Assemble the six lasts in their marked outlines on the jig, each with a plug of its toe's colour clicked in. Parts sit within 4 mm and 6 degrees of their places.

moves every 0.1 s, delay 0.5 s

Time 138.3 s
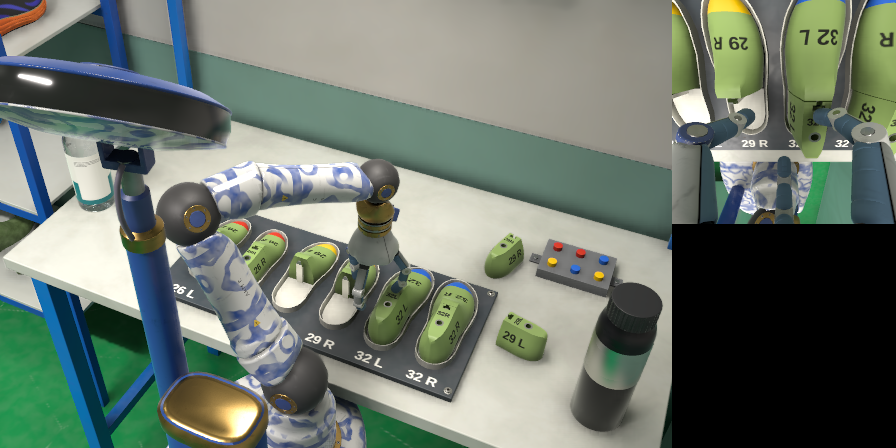C541 R516760508500600500557499418075t500455647i540523647m461523647e444686473

R501502500
R503496501500498501500
R508491504500495501500t500498500i503500502m498501500
R518491509499487501500i503501501
R527495514498480502500t500499500i501501500
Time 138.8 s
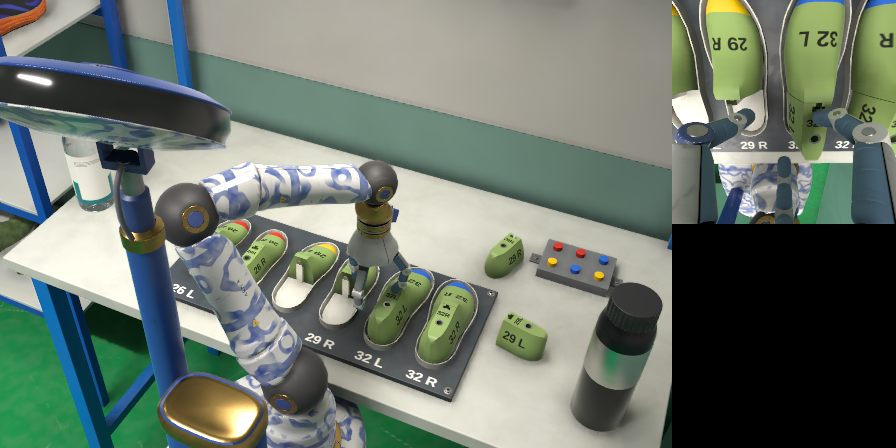C541 R516761508501600500557499418074t500455647i539523646m461523647e443687473

R533499518498476503500e560477491
R536501520498474503500
R534499519499476502500e565487488
R529497516501480501500e533499511
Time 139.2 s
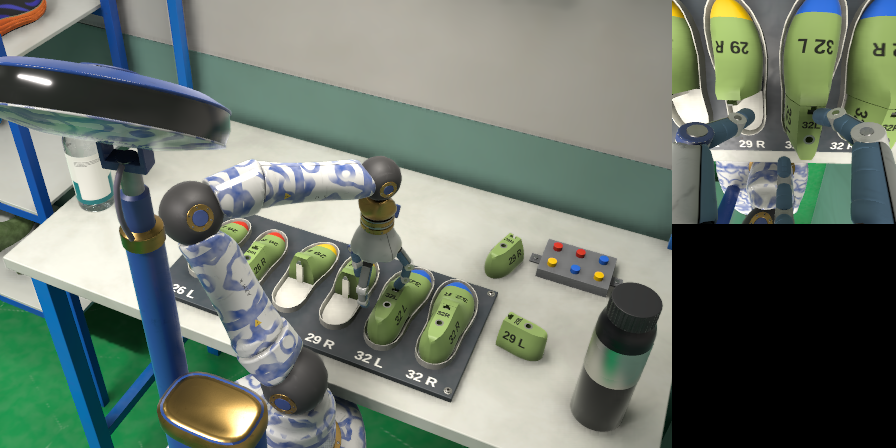C541 R519758509501600500562499421076t500454647i540523647m461523647e445686473

R523499514501483501500
R520501514500484502500
R522500512500485502500
R528499515500481502500
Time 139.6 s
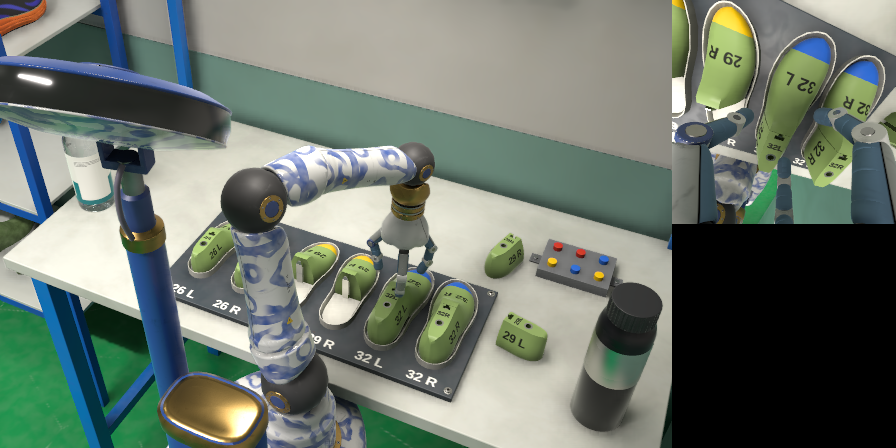C541 R532758517497600496585500448077t500453647i540523647m460524647e469677470

R538500522500473503500
R547501526500467505500
R550501527500464506500
R550500528501464506500
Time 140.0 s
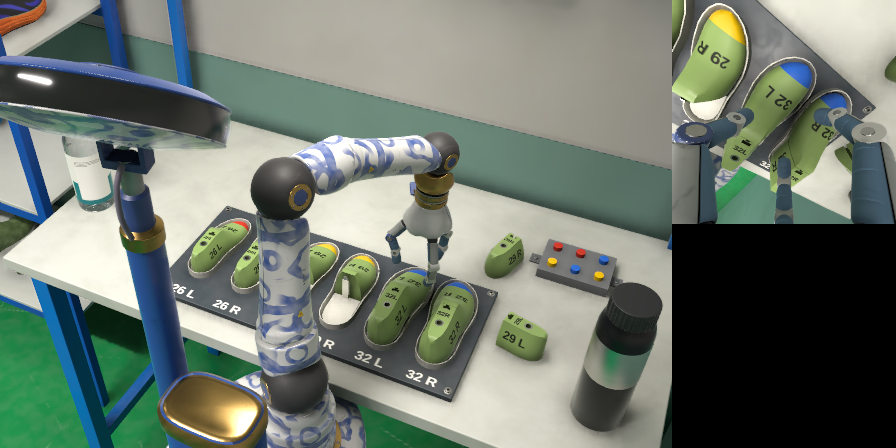C541 R542758523496600494596503470077t500453647i540523647m460524647e479678478

R550500528501464506500
R548503526502466506500
R543509524502470506500
R533513518502476505500
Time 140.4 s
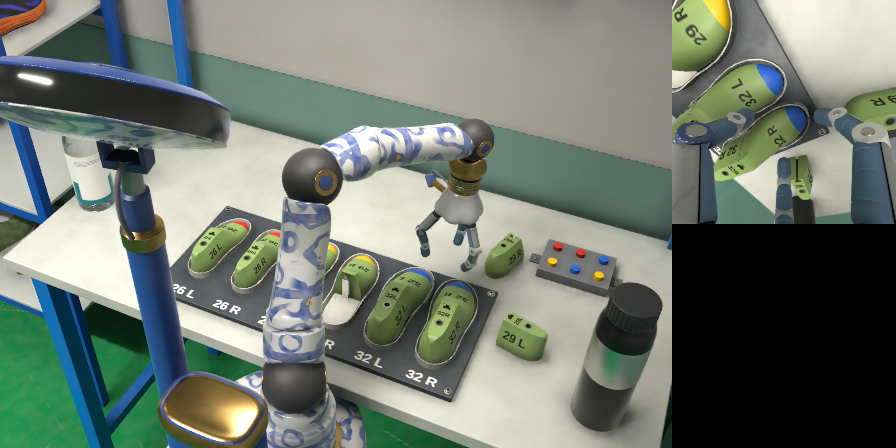C541 R558758532492599491599508511077t500453647i540523647m460524647e490686495

R522515512501484503500
R511511506501491501500
R504505503
hold
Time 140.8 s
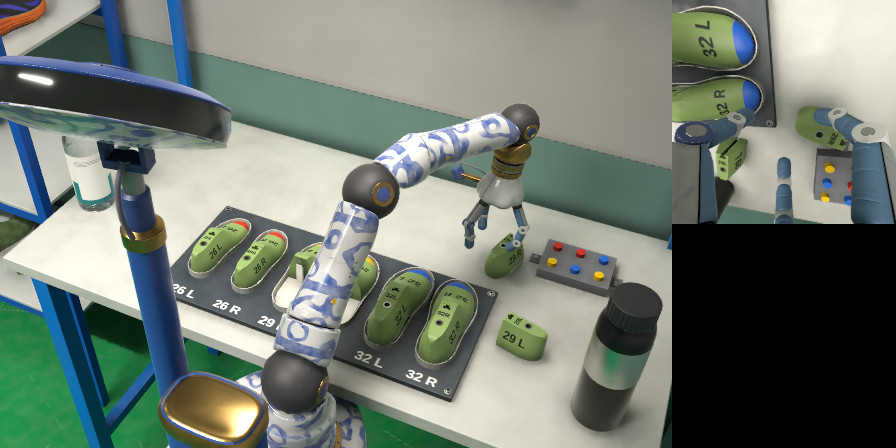C541 R578758544488598487580517557077t500453647i540523647m460524647e514703507

hold
hold
hold
R500508500
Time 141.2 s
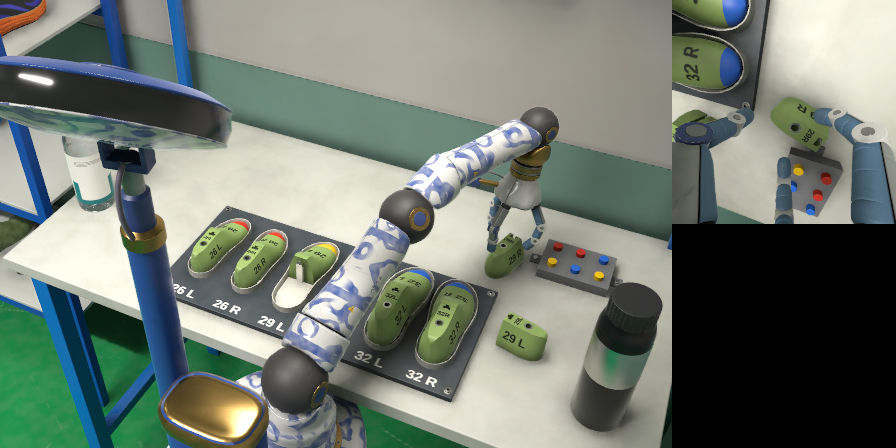C541 R586764548487598485565520573077t500453647i540523647m460524647e530718509

R500517501
R500524501
R500528501500499499500
R499527501
R500523500t500502500i499499500m502499500
